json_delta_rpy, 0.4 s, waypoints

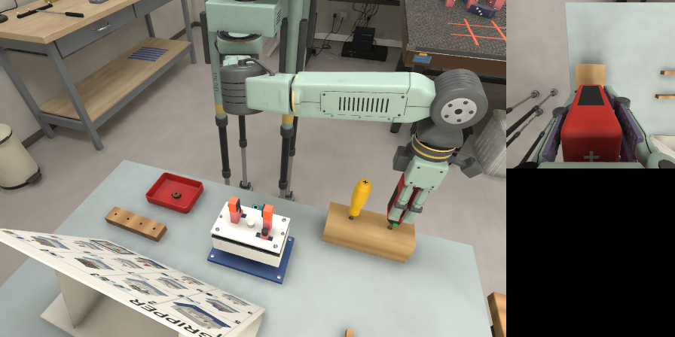R 612 470 152, 0 1 -100, 100 -5 0, 41. Base. Camera 1063 290 631, -69 -21 -70, -28 96 -2

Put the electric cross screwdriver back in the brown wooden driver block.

{"arm": {"position": {"x": 0.3, "y": 0.2, "z": 0.0}, "rotation": {"roll": 0.0, "pitch": 0.1, "yaw": 0.0}, "grip": 0.45}, "base": {"forward": -0.1, "left": -0.1, "turn_left": 0.0}}
